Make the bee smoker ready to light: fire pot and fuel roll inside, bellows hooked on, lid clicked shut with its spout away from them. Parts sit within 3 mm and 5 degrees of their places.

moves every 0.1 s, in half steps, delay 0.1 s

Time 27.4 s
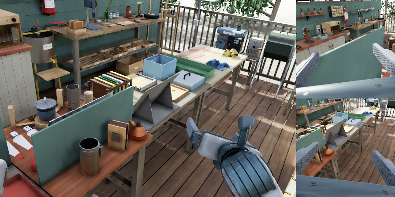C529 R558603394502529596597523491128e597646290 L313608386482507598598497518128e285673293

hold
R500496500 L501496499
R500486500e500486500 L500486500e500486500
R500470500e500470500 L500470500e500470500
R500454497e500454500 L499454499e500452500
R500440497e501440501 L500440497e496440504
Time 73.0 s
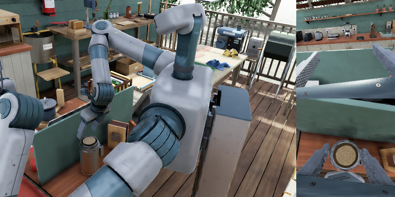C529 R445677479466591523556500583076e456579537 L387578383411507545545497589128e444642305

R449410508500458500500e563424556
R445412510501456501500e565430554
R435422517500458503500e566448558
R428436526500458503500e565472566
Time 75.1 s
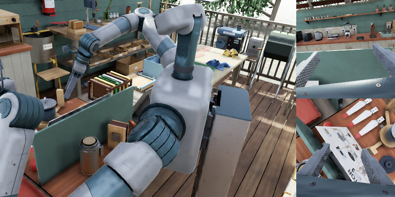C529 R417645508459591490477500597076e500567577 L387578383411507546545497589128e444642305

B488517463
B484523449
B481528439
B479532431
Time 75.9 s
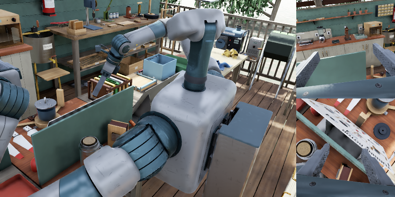C529 R453645521458590503508500600076e553567562 L386578411429507570570497571128e417642319

B484524446
B488518459
B492511474
hold
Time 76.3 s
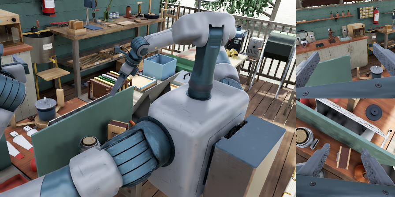C529 R473645523458590510524500597076e578567548 L390578425441507581581497559128e405642330

hold
hold
hold
hold
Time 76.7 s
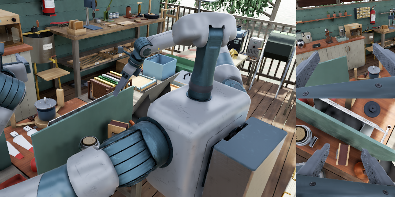C529 R475645524459591511526500597076e581567546 L390578428443507582582497557128e404642331

hold
hold
hold
R503522500
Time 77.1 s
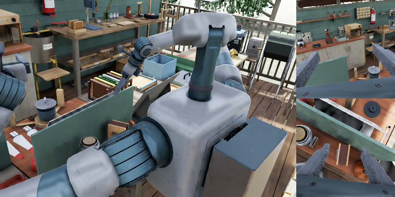C529 R476645524459591511526500597076e581567546 L390578427443507582582497557128e404642331

R503546500
R503578500
R503600500500500497500e479548515
R504616501e473558515
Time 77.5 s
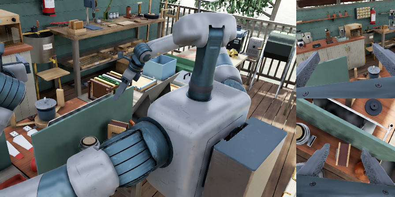C529 R476654524459591511526500597076e580570547 L390578427443507582582497557128e404642331

R504620501500500497500e472558514
R504616501e473564513
R504608501499500499500e477560511
R504586501e483552508
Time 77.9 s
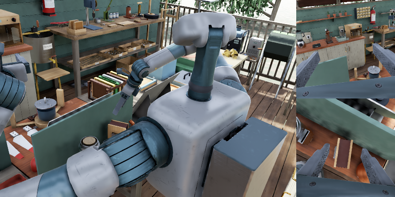C529 R476674524461591510526500597076e575580549 L390578427443507582582497557128e404642331

R503562500e484538504
R503534500
hold
hold
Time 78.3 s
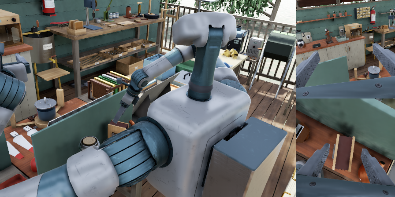C529 R476685525461592510526500597076e572588551 L390578427443507582582497557128e404642331

hold
R501520499
R501542499
R501556499501502499500
R501556499
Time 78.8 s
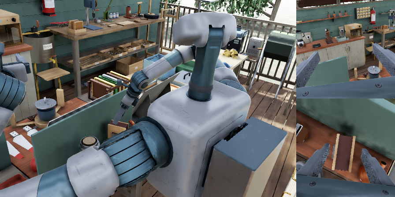C529 R476687525461592510526500597076e572590551 L390578427443507582582497557128e404642331

R501546499e483528500
R501536499
R501522499
hold
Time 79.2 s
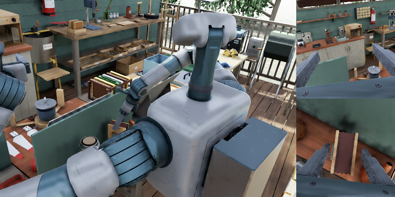C529 R476697524462592511527500596076e569596551 L390578427443507582582497557128e404642331

hold
hold
R501500499500500500466
hold
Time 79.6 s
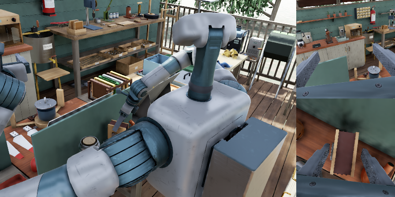C529 R476698524462592511526500596076e569597551 L390578427443507582582497557128e404642331

hold
R503500500
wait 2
R501482496
R497466489500504500500
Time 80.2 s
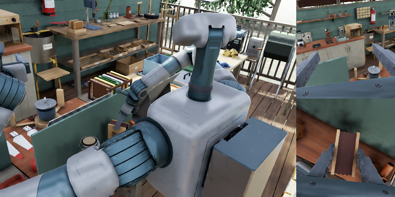C529 R476698524462592511526500596052e569597551 L390578427443507582582497557128e404642331

R485450467501514501500
R472448443501524501500e436474487
R462450425501532501500
R457456416500536500500
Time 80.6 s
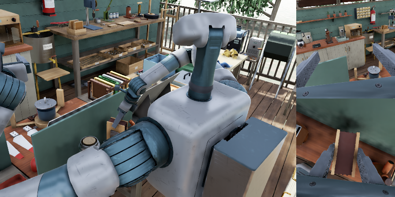C529 R475692522462592513531500595052e565594550 L390578427443507582582497557128e404642331

R460462419500536500500
R464468426500532500500e397488464
R472474443500526500500
R482480459500518500500
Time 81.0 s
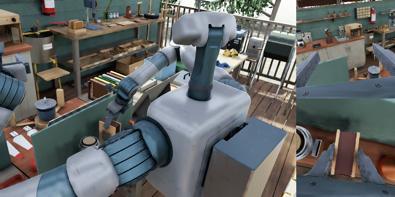C529 R467684506466592522552499585052e547591545 L390578427443507582582497558128e404642331

R492488477
hold
hold
hold
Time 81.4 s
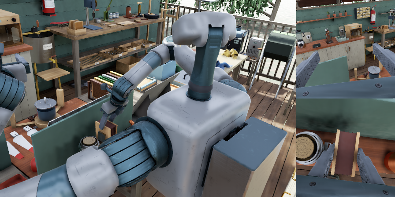C529 R464682501469592524559499581052e540590542 L390578427443507582582497557128e404642331

hold
R494500489
R489502480
R486502477
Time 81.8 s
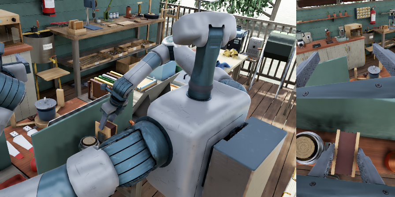C529 R463682500468592524559499581052e539590542 L390578427443507582582497557128e404642331

R489500483
R494502489
R500506494
R501512499
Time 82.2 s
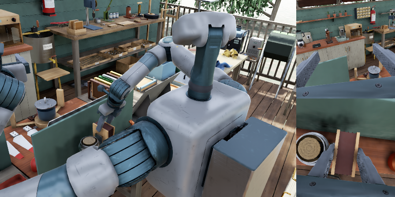C529 R461683498469592524559499581052e536591540 L390578427443507582582497557128e404642331

R501514499
hold
hold
hold
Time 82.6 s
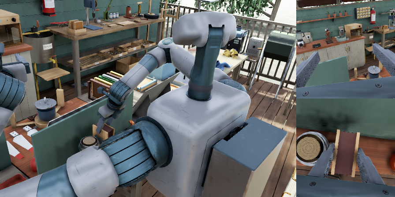C529 R461685498468592524559499581052e535593540 L390578427443507582582497557128e404642331

hold
R503514500e494504497
R503528500
R503540500
R503540500
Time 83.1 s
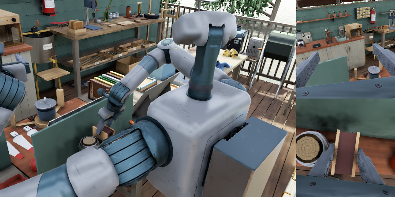C529 R461688497468592524559499581052e534593540 L390578427443507582582497557128e404642331

R503534500
R503526500
R503514500
hold
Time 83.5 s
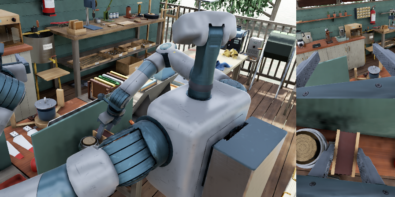C529 R461694498468592524559499581052e534599540 L390578427443507582582497557128e404642331

hold
hold
R503500500500502500510
hold
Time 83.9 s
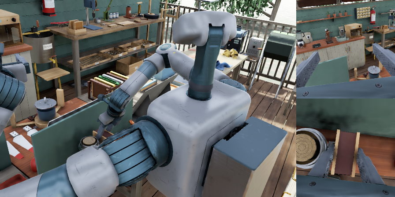C529 R461694498468592524559499581052e534599540 L390578427443507582582497557128e404642331

hold
hold
R501488499
R501468499e503474500
R504448501e508458500
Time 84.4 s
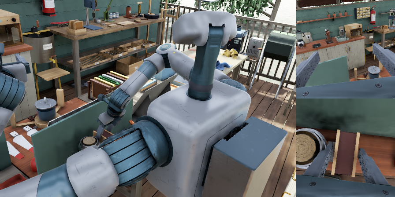C529 R461694498469592524559499580062e534599540 L390578427443507582582497557128e404642331

R508434506501502501500e514448503
R522442526500508500500e534456512
R545462554500516500500e555472522
R566490581500524500486e580494533
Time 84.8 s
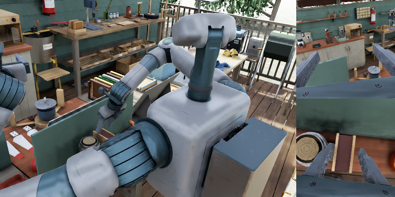C529 R462684499468592525560499580062e536591541 L390577427443507582582497557128e404642331

R577508595500528500500e592506536
R581520600500530500500e595514533
R580528598501530501500e593520529
R581532597501530501500e596522526
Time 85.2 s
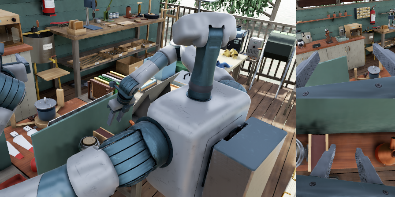C529 R474684514473592529572500569048e551591547 L390578427443507582582497557128e404642331

R581536597501528501500e593522520
R580536598500528500500
R579536597500528500500
R577534595500528500500
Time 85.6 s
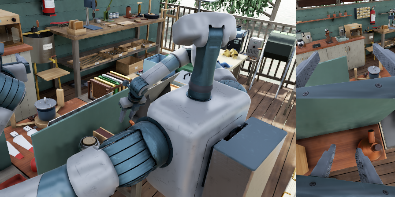C529 R488690531477591534583500556048e568595551 L390578427443507582582497557128e404642331

R576534588503528500500e579520506
R565530577503524500500e558514502
R549522558501518501500
R531512537500512500500
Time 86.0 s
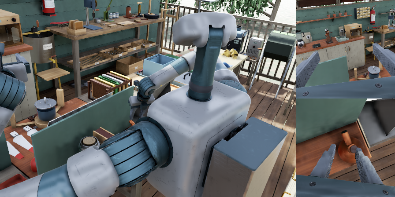C529 R500696547483591537591500542048e583599552 L390578427443507582582497557128e404642331

hold
hold
hold
R501500499
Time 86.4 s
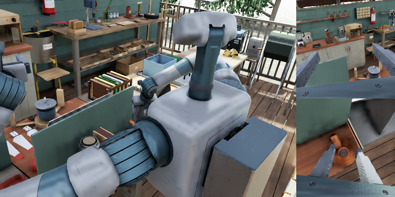C529 R504697552485591538593500537048e587600552 L390578427443507582582497557128e404642331

hold
R501512499
R500532500
R499550499
R500556500
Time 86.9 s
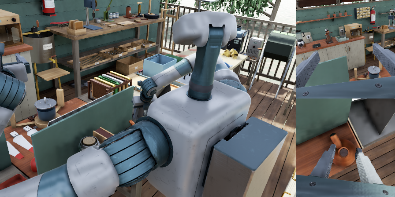C529 R504699552485591538593500537048e586601552 L390578427443507582582497557128e404642331

R499552499e483528500
R501542499e486518500
R501528499
R501514499
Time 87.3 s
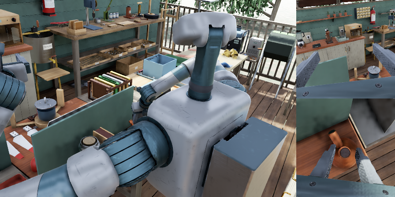C529 R504708552485591538593500537048e583606552 L390578427443507582582497557128e404642331

hold
hold
R501500499500500500466
hold
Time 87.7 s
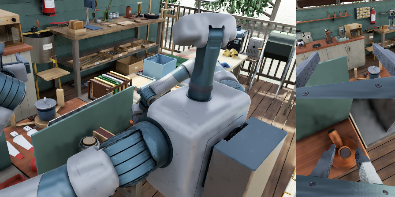C529 R504710552485591538593500537048e583607552 L390578427443507582582497557128e404642331

hold
hold
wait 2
R497478494500496500500
R493454487500492500500
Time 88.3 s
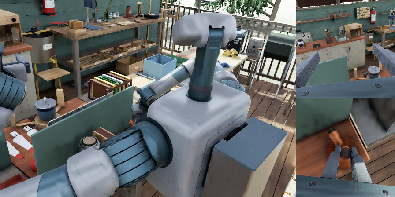C529 R504710552485591538593500537023e583607552 L390578427443507582582497557128e404642331

R475430469501480501500
R461418449501468501500e492452500
R450418435500460500500e476448498
R445418427500456500500e472446497
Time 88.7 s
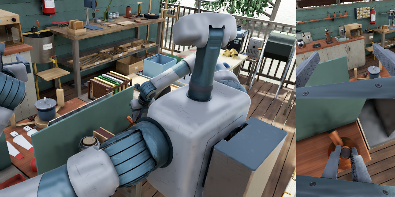C529 R499699546480591536587500549023e583602552 L390578427443507582582497557128e404642331

R444422426500454500500e470450496
R445422427500454500500e469448494
R445422427500454500500e468446493
R447422426500454500500e465444490
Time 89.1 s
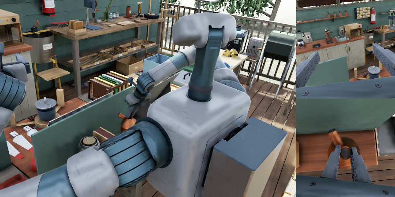C529 R489685534471591529571499571023e578593551 L390578427443507582582497557128e404642331

R445424425500454500500e463448488
R445426425500454500500e466446488
R444430423500454500500e462450487
R444438420499454501500e456456484
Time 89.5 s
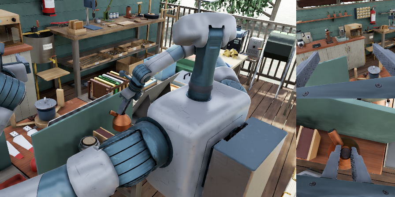C529 R479672521465591521549499587023e572583550 L390578427443507582582497557128e404642331

R443450416500456500500e444466483
R438462412499456501500e435472480
R436474409500456500500e424480477
R431484405499454501500e424484477
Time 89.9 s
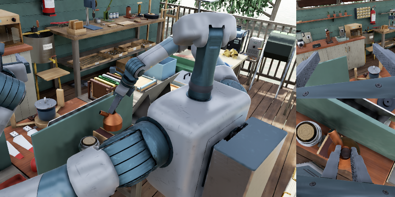C529 R469664506461591510524499597023e562576547 L390578427443507582582497558128e404642331

R433490403500454500500e417492473
R433494403499454501500e418496471
R436496406499456501500e420500470
R441500415500460503500e425504470
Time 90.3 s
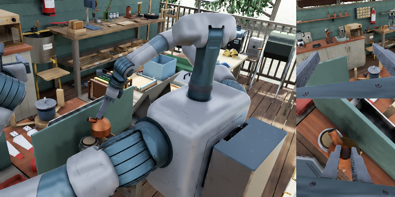C529 R456662490460592499496499600023e548574542 L390578427443507582582497558128e404642331

R455506432500468503500
R471510453501476501500
R486508474499486501500
hold
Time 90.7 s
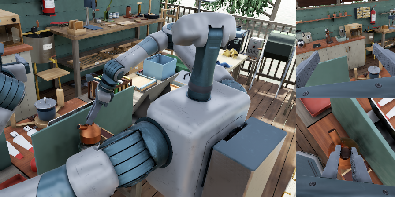C529 R448663479460591492477499597023e537575538 L390578427443507582582497558128e404642331

R500500497
hold
hold
R501512499
R501524499
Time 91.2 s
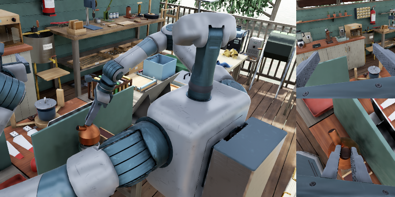C529 R448664478460591490476500597023e536576537 L390578427443507582582497557128e404642331

R501532499
R501530499
R503528500
R503524500
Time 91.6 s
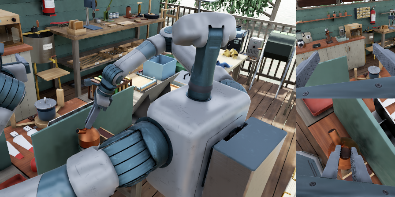C529 R448668478460591490476500597023e534579538 L390578427443507582582497557128e404642331

hold
hold
hold
hold
